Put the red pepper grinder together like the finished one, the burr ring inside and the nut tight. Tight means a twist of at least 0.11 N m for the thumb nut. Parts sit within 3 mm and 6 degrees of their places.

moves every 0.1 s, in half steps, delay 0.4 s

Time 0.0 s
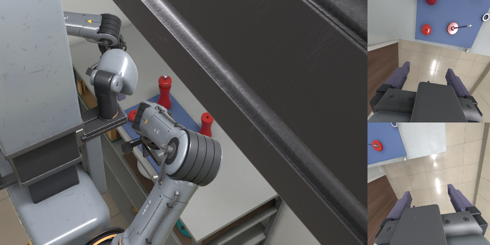C551 R502808450500600500554500416094e520698385 L463825542500600500554500416094e393735530

hold
B502503500
B507510500
B514520500
B520530500
B526537500
B530544500
B534549500
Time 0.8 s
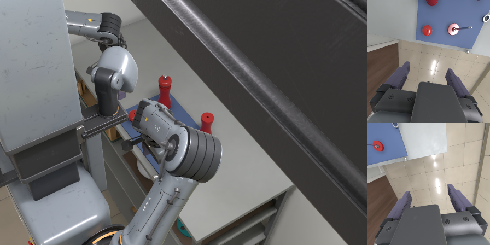C551 R502808453500600500554500416094e520698387 L463825545500600500554500416094e393735532

B536551500
B536552500
B535551500
B532547500
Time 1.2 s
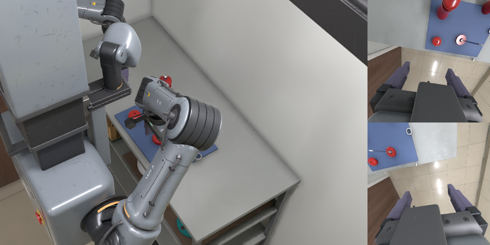C551 R503808475500600500554500416094e521698406 L464825567500600500554500416094e394735551

B529542500
B525536500
B519528500
B512519500
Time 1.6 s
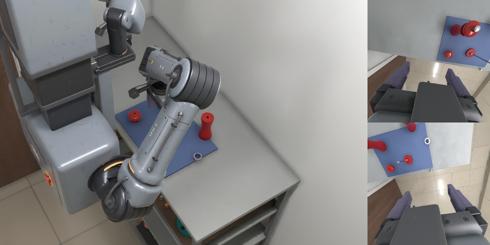C551 R504808503500600500554500416094e522698434 L464825595500600500554500416094e395735579

B506509500
hold
hold
hold
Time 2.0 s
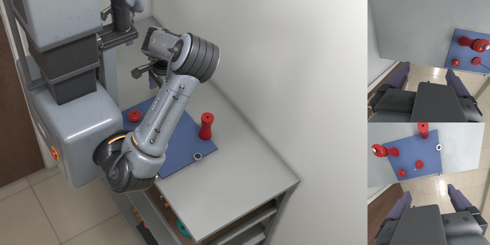C551 R505808521500600500554500416094e523698454 L465824613500600500554500416094e396735599

hold
hold
R514522497500502500500
R528544498501510498500
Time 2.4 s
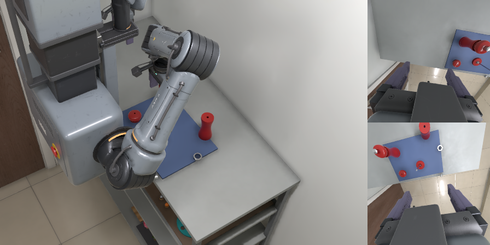C551 R505808522500600500554500416094e523698457 L465825614500600500554500416094e396735601

R539560495502532494500
R548566494505558489495
R545562494505576486500
R541550494502582482490
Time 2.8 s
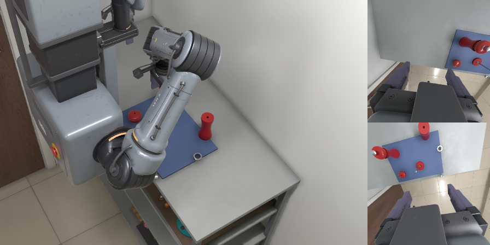C551 R507811522500600500553500415094e524699457 L465825614500600500554500416094e396735601

R535542495501584481500e498528542
R533540494497584483495e496532545
R533540491494584484500e500540546
R530540491493584485495e508550544
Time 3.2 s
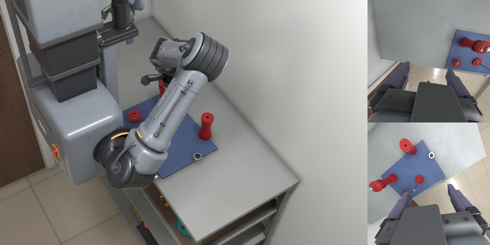C551 R516825521509600500508499400092e529706463 L465825614500600500554500416094e396735601

R528540490490584486500e526566540
R526538491487582487496e534578535
R522538489487582491500e528574529
R522538489486580493495e522566525
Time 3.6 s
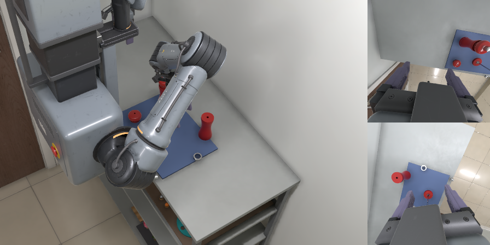C551 R524834519518598488447499415074e529714473 L465825614500600500554500416094e396735601

R521538490485578494500
R517538492485578497496
R516538494484578501500
R518536495483576503497
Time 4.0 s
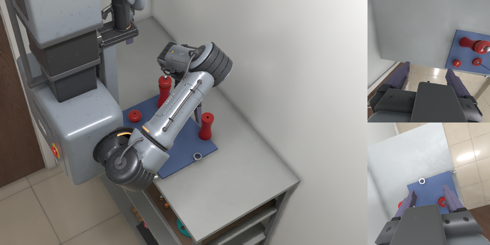C551 R529842517512594468407499464065e536729481 L465825614500600500554500416094e396735601

R514536497485574504500
R513536499488574507500
R513536499489574509500
R514536500489572509500e539550464
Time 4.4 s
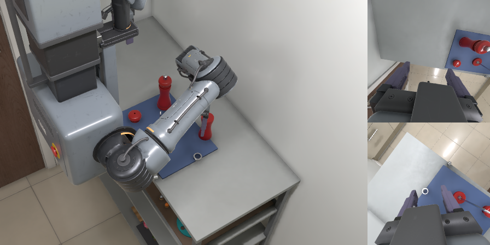C551 R533851515489589456403499524058e541744483 L465825614500600500554500416094e396735601

R514538505490570510500e543548454
R514538505494570513500e550560437 Le500500500
R517546504497568512500
R522554507498564511500
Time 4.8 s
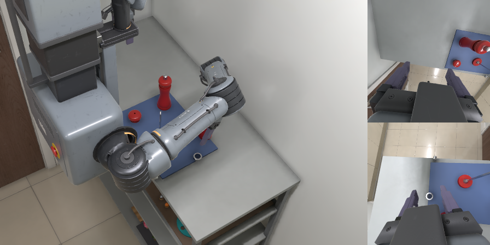C551 R536859515459583462431500573058e549759479 L465825614500600500554500416094e396735601

R515558503499546509500
R507552500499526504500
R501538503501512503500
R496522502
